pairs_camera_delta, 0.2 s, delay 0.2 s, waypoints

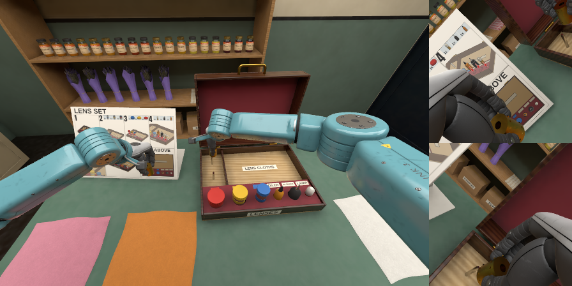R -10 25 660, 0 74 67, -12 -67 74, 22, tips 15 28 124, 21 63 125, 4 65 125. L -229 84 568, 0 74 67, -10 67 -74, 22, tips 15 -27 124, 21 -63 125, 4 -65 125. Base. Head -5 42. Camera 595, 0 -74 -67

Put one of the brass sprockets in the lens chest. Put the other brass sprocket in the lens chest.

R: position x=-3 y=-3 z=+24 rotation rx=+0.0 ry=+1.1 rz=+1.0 grip=-14 thumb thumb_x=+0 thumb_y=+15 thumb_z=-4 index index_x=-1 index_y=-9 index_z=-2 middle middle_x=+1 middle_y=-7 middle_z=-3 | L: position x=+1 y=+0 z=+0 rotation rx=-0.2 ry=+0.7 rz=+0.6 grip=-14 thumb thumb_x=+1 thumb_y=-15 thumb_z=-4 index index_x=-1 index_y=+10 index_z=-4 middle middle_x=+0 middle_y=+5 middle_z=-2 | base forward=+0 left=+0 turn_left=+0.0 | head pan=+0.1 tilt=+0.0
